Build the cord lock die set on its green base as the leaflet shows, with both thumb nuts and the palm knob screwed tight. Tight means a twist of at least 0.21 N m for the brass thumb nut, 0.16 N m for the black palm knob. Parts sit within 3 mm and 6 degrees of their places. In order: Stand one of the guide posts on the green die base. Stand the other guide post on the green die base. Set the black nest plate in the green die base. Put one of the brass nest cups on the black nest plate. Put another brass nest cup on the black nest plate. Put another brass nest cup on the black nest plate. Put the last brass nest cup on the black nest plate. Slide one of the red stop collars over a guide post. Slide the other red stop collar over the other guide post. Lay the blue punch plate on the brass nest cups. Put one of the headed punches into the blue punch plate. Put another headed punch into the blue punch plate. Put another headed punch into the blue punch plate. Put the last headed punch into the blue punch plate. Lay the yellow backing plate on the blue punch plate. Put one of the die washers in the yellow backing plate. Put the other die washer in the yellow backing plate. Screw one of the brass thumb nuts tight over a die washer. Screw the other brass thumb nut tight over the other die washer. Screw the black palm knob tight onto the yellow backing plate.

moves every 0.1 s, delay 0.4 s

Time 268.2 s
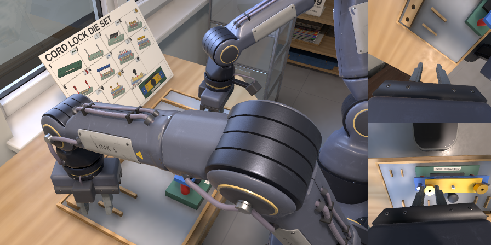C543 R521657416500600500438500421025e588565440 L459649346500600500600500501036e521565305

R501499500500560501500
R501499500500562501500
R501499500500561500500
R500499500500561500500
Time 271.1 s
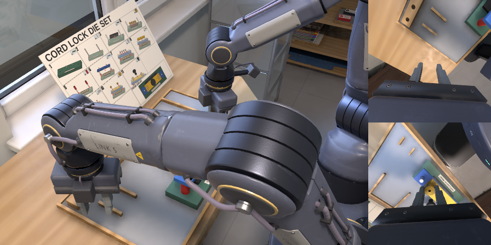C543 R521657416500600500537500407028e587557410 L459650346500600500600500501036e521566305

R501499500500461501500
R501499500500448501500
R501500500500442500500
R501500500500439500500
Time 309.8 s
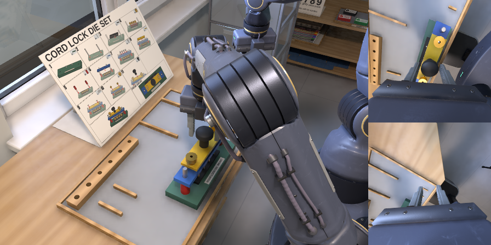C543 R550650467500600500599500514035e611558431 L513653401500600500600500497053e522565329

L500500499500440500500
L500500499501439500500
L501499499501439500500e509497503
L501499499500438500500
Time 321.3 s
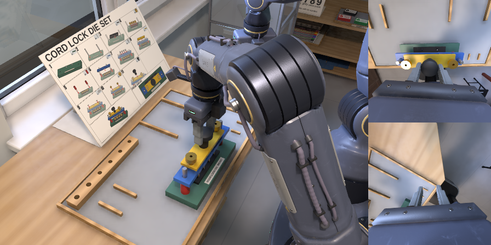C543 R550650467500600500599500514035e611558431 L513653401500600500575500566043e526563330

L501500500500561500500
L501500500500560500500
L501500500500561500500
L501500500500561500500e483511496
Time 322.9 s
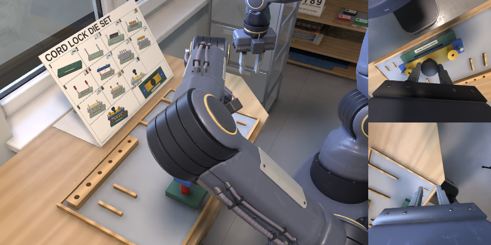C543 R550650467500600500599500514035e611558431 L513653401499600500407499464043e503579325

hold
L501500499500501500514
L501500499500501500510
hold
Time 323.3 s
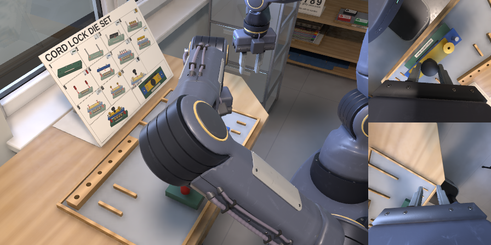C543 R550650467500600500599500514035e611558431 L513653401500600500402500481043e502580325

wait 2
L500499499
L500499499500493500500
L501499499500480500500e502497500
L501499499500465500500
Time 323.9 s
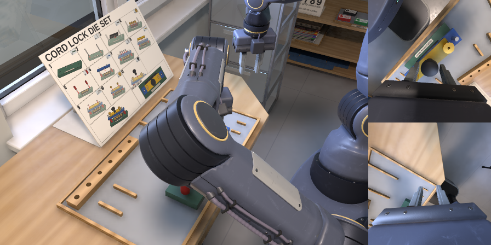C543 R550650467500600500599500514035e611558431 L513653401500600500402500482053e502580325

L501500499500451500500
L501499499500443501500
L501499499500439501500
L501499499501439500500
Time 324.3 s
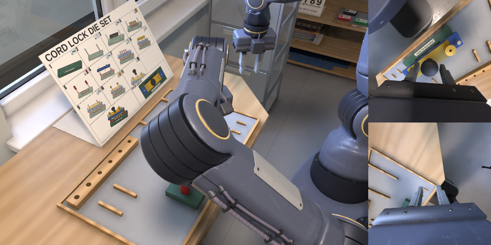C543 R549650467500600500599500514035e611558431 L513653401500600500411500455053e503579325

L500500499501439500500
L500499499500439500500
L501499500500440500500
L500499500500440500500
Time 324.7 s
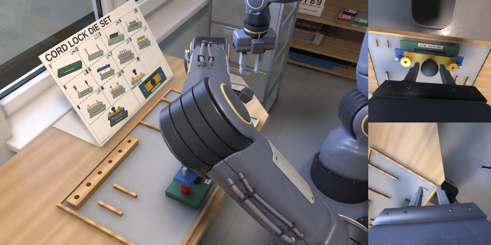C543 R550650467500600500599500514035e611558431 L514653401500600500475500403053e510573326

L500500499500440500500e511494503
L501499499500439500500
L501499499500439500500
L501499499500446500500
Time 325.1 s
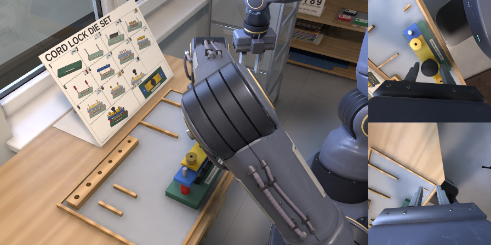C543 R550650467500600500599500514035e611558431 L513653401500600500559500419053e516568327

L500500499500457500500
L500499499500471500495
L500499499500487500500
L501499499
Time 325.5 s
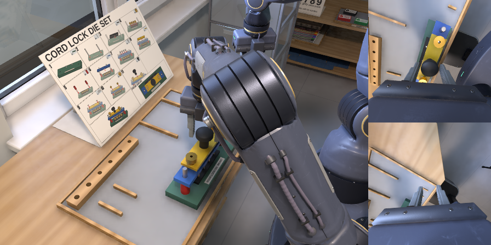C543 R550650467500600500599500514035e611558431 L513653401500600500600500492053e521566329

hold
L501500499500500500495
hold
L500500499500500500495
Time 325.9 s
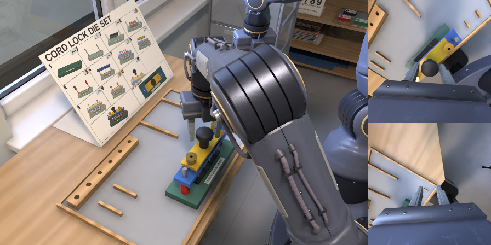C543 R550650467500600500599500514035e611558431 L513653401500600500598500518048e523565329

hold
L500500499500500500495
hold
L500500499500507501500
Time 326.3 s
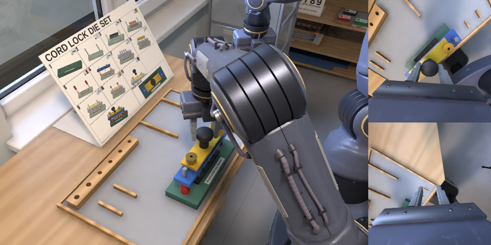C543 R550650467500600500599500514035e611558431 L513653401500600500598500518043e523565329

L500500499500519501500
L501500499500534500500
L501500499500549500500
L501500499500551500500
L501500499500543500500
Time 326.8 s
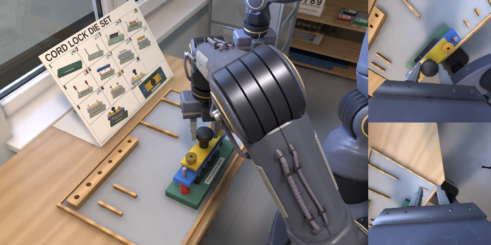C543 R550650467500600500599500514035e611558431 L513653401500600500600500508044e522565329

L501500499500529500500
L501500499500516500500
hold
hold
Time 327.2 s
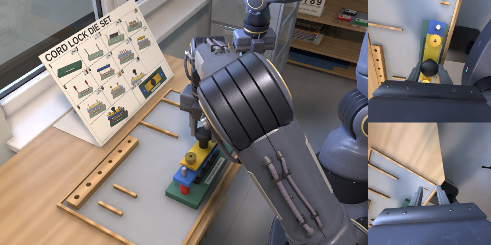C543 R550650467500600500599500514035e611558431 L513653401500600500585500447044e518567328

L501500499500501500514
L501500499500501500510
hold
hold
hold
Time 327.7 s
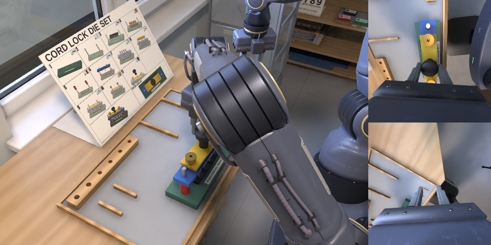C543 R550650467500600500599500514035e611558431 L513653401500600500578500437043e518568328

hold
L500498499
L501493499
L501485499
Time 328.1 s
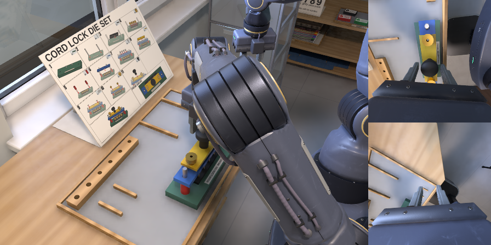C543 R550650467500600500599500514035e611558431 L513653401500600500577500437053e518568328

L500470499501499500500
L498459496501497500500
L495462487500488500500
L490474478500478500500
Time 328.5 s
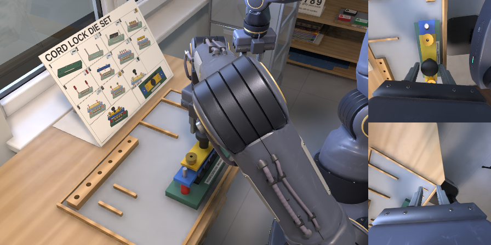C543 R550650467500600500599500514035e611558431 L513651401500600499577500436053e518567327

L485486468500468500500
L482495461500462500500
L480499458500459500500
L480500458500458500500
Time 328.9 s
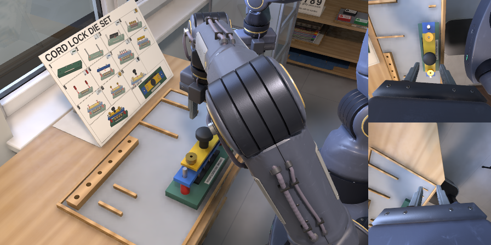C543 R550650467500600500599500514035e611558431 L512637398500600500584500446053e523563320

L480500459500458500500
L481499458500458500500
L481499458499458500500
L481499458499459499500
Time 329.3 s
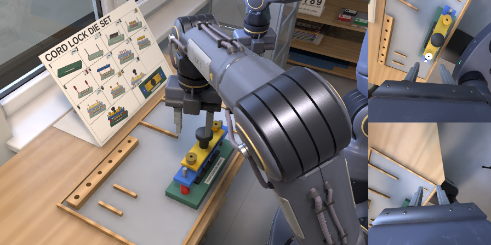C543 R550650467500600500599500514035e611558431 L504635382499600500600501499053e531560308

L482500461500461500500
L484500466500466500500
L489499476500476500500
L494499487500487500500
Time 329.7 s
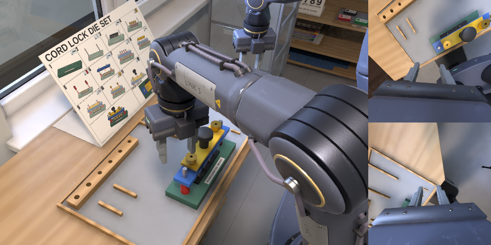C543 R550650467500600500599500514035e611558431 L495635365500600500582500557053e538559299

L498499495499495500500
L500500498
L501500499500500501500
hold
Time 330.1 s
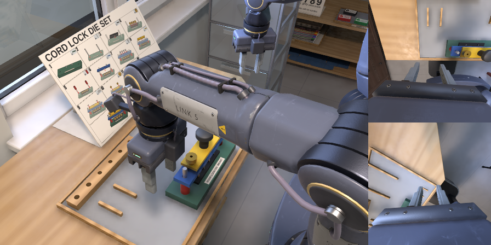C543 R549650467500600500599500514035e611558431 L489635352500600501551499586053e541559296

L501499500
hold
hold
hold
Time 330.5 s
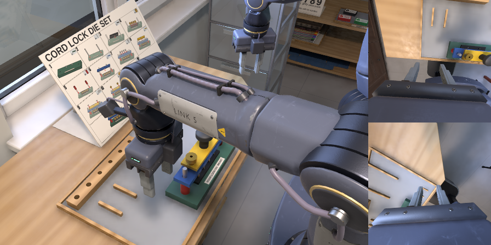C543 R549650467500600500599500514035e611558431 L489635352500600500548500587053e541559296

L501499500
hold
hold
hold
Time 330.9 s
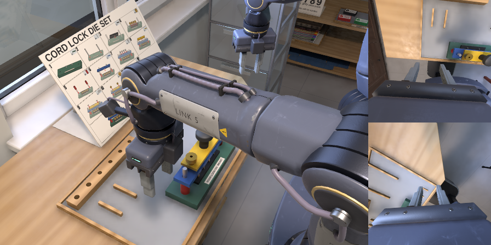C543 R549650467500600500599500514035e611558431 L489635352499600500549500587053e541559296

hold
hold
hold
hold
